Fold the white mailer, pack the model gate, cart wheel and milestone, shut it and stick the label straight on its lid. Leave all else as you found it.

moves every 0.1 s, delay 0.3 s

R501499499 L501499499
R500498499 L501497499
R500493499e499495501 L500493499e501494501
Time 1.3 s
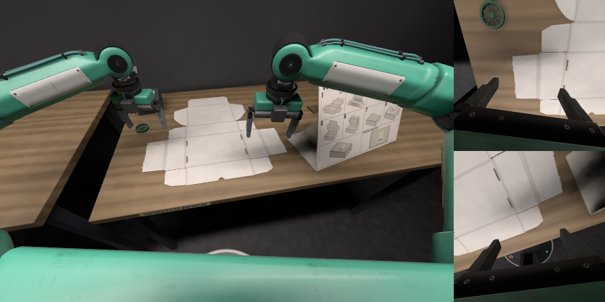C549 R533585338500600500600500497110e621542314 L431591358501600500600499498110e360550299

R500487499e500488501 L500487499e501488501
R501481499e500482500 L500481498e501482501
R501477499e500480500 L501476498e501480502
R501474499e499479500 L501473499e501479503
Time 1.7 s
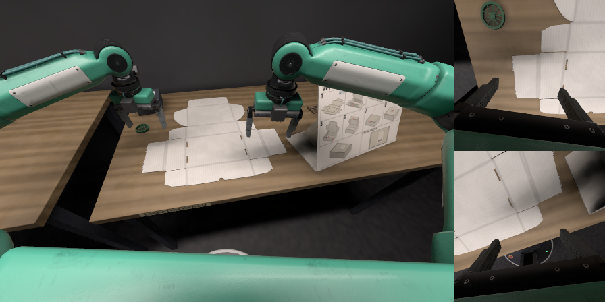C549 R533585338500600500600500497110e621542314 L431591358501600500600499498110e360550299

R500474499e499478501 L501474500e502478502
R500478499e499480501 L500477499e501479502
R501479499e500480501 L500479499e501479501
R501477499e500478500 L501477499e501478502
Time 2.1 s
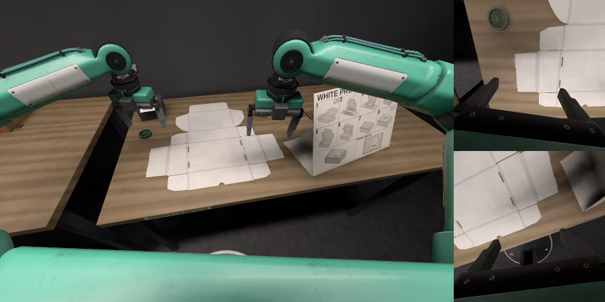C549 R533583338500600500600500497110e621543314 L431590358501600500600499498110e360551299

R501477498e500478500 L501477499e501478502
R500478498e499479501 L501477499e501478502
R500477499e499479501 L500477499e501478502
R500476499e499478501 L500476499e501478502
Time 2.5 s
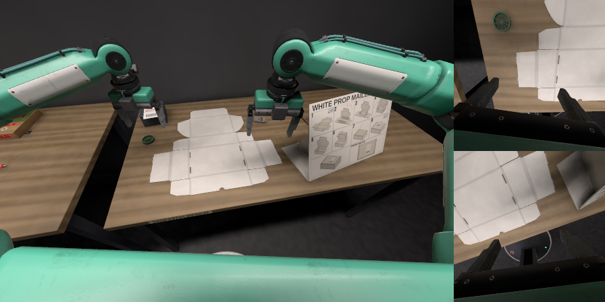C549 R533583338500600500600500497110e621543314 L431590358501600500600499498110e360551299

R501477499e500478500 L501476499e501478502
R501477499e500478500 L501476499e501477502
R501476499e500479500 L501476499e501477502
R501478499e499480501 L501478499e501479501
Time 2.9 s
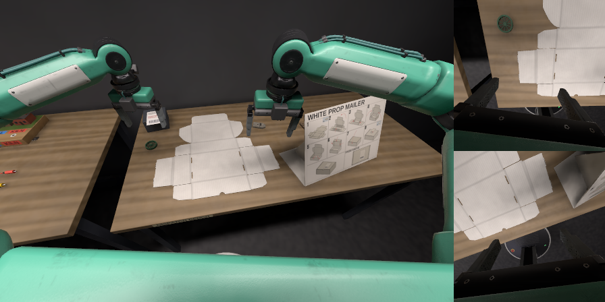C549 R533583338500600500600500497110e621541314 L431590358501600500600499498110e360550299

R500481499e500481501 L501482498e501481501
R500486499e500484501 L500486498e501483501
R501492498e500492501 L500492499e502490501
Re500498500
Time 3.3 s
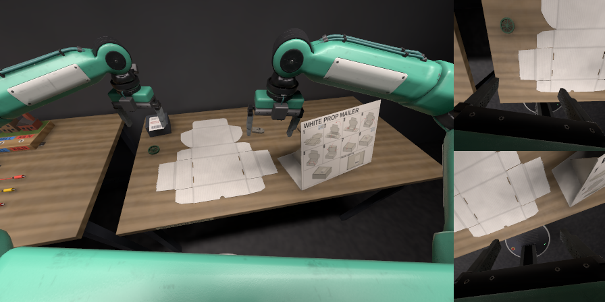C549 R533583338500600500600500497110e621543314 L432590358501600500600499498110e360551299

R501499499
hold
hold
hold
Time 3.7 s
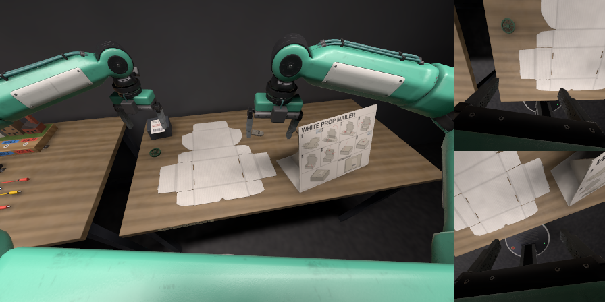C549 R533585338500600500600500497110e621542314 L431592358501600500600499498110e360550299

R500499499 B496501500
B486506500
B471512499
B458517499
B450519499
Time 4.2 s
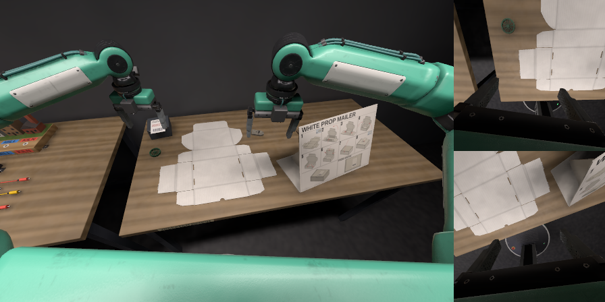C549 R533585338500600500600500497110e621542314 L431591358501600500600499498110e360550298

B449520500
B453518500
B463515499
B476509499
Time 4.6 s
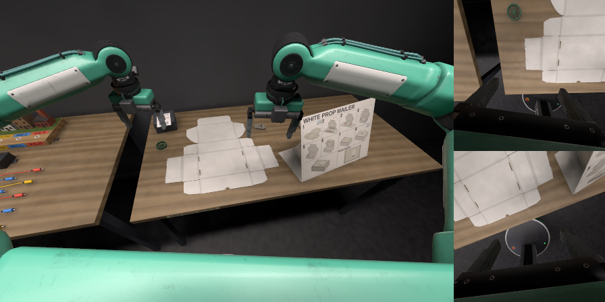C549 R533584337500600500600500497110e621542314 L431591357501600500600499498110e360550298

B490504500
hold
hold
hold
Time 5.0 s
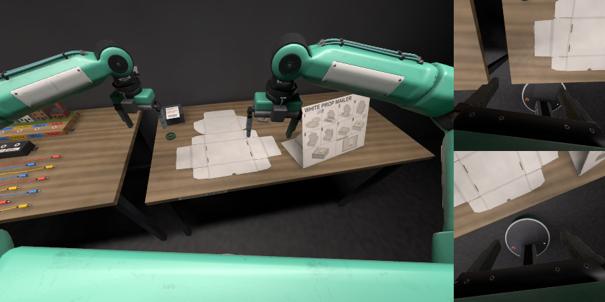C549 R533584339500600500600500497110e622542316 L432591359501600501600499498110e361550301

hold
hold
hold
hold
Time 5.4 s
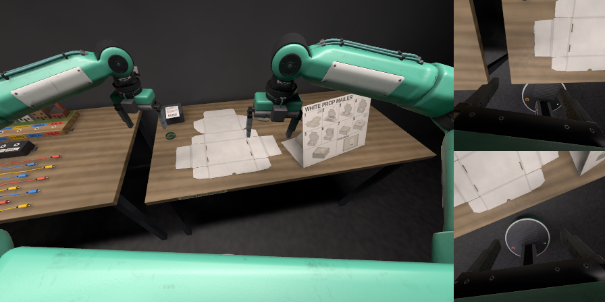C549 R533585338500600499600500497110e621542314 L431591358501600500600499498110e360550298

R502502503500500500460 L502502502500500500460
R506511517502499500460 L505514513500498500460
R510521533504497500460 L509528526500496500460
R513528542504497500460 L512536535500496500460
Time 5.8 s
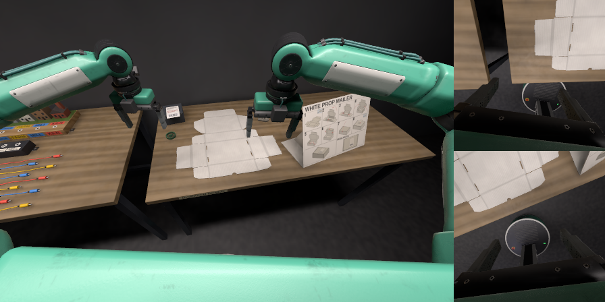C549 R533585338500600500600500497110e621542314 L431591358501600500600499498110e360550299

R513529544504497501460 L513537536500496500460
R512527542505497501460 L512536534501496501460
R512526541505497500472e497512503 L511536533501495501500e525513523
R513527541505497500500e494511505 L511536534501495500500e527512523
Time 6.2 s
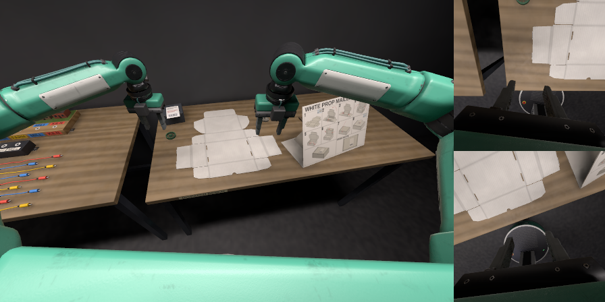C549 R536593351500600503600500500047e621547315 L434602368501600500600499502041e365554305

R512527543505497500500e494514505 L511536534501496500500
R512528543505497500500e492515506 L512537535501496500500
R512528543505497500500 L512537535501495500500
R512527543505497501500 L512536535501495500500
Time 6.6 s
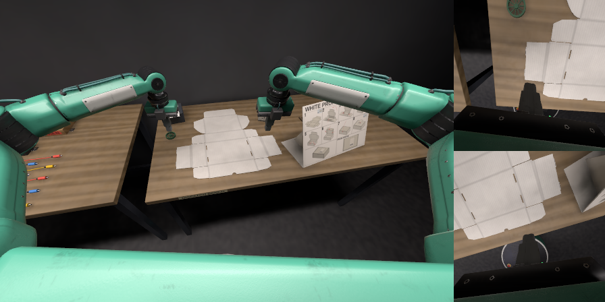C549 R541605369499600509600501505000e620553316 L439618383500600499600500509000e375560314

R512526543505497501500 L511532532501496500500
R513527542505497500500e483514509 L506521519
R512526541506497500500e481514510 L502506506501499500500
R511526541506497500500e479515510
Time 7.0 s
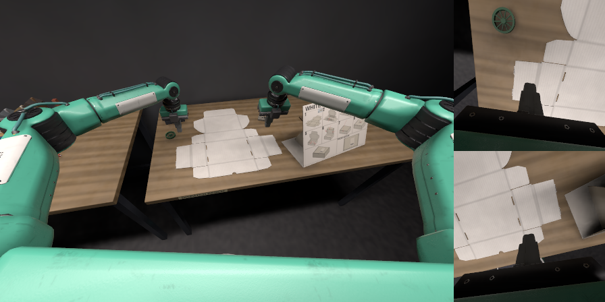C549 R546616388498599515600501509000e617559318 L444633398500600500599500515000e389567323

R510527541505497500500e474518511
R511526543505497501500e471517511
R511525540505498501500
R507515525504499500500
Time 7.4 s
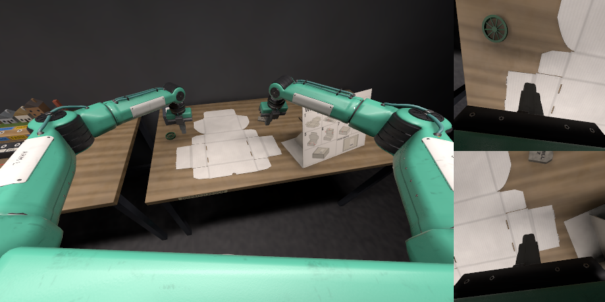C549 R551629406497598521599500514000e610565321 L445640403500600500598500518000e394570325

R502504507
hold
R500498498
R500498499500500500500
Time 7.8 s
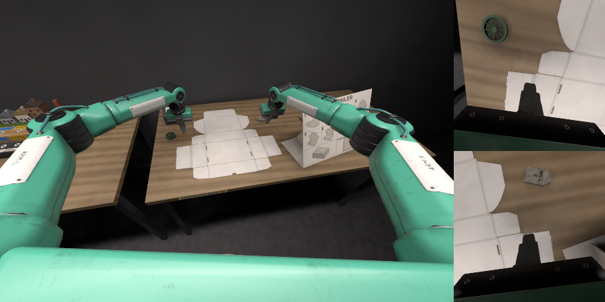C549 R555640422495596526599500517000e599572325 L445640403500600500598500518000e394570325

hold
Le505506502
L501499499e505518499
Le506525498
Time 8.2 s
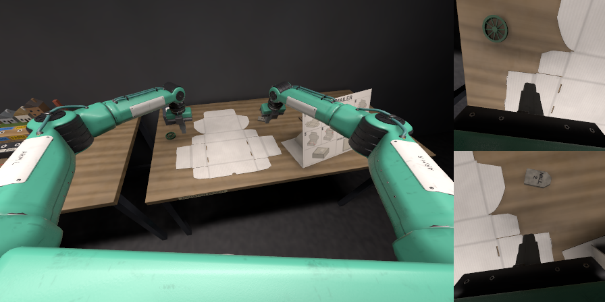C549 R555640422495596527599500517000e600572325 L445639403500600500598500518000e394570325

R500499499 L500499499e508527498
Le509526498
Le510526497
Le512526497
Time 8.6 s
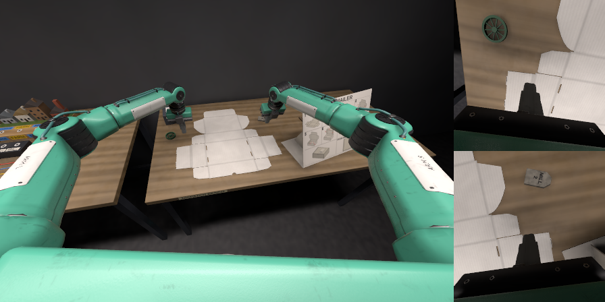C549 R555639422495596527599500517000e600572325 L445639403500600500598500518000e394576324

Le513525497
L500499499e515524497
Le514519498
hold
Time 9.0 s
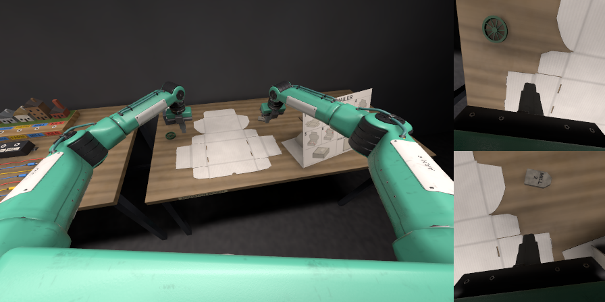C549 R555639422495596527599500517000e599572325 L445639403500600500598500518000e397587322

hold
hold
hold
Re494515500
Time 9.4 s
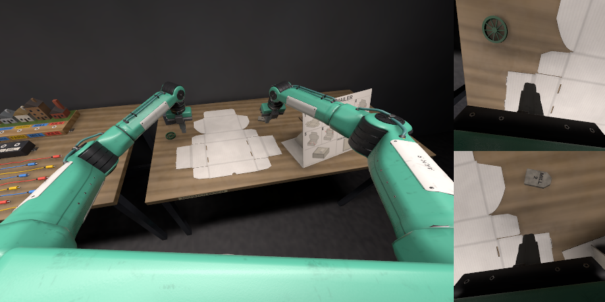C549 R555640422495596527599500517000e599572325 L445639403500600500598500517000e401595321

R499499499e492525498
Re490529497
R500500498e490525497
Re489524497
Re487523498
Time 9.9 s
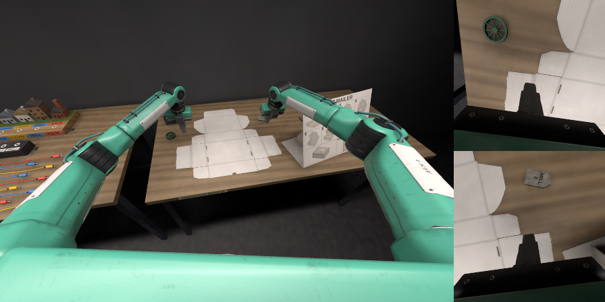C549 R555639422495596527599500517000e599577324 L445639403500600500598500517000e401594321

R499500498e485522498
Re483521498
R499499498500500500500e481520498
Re480519498
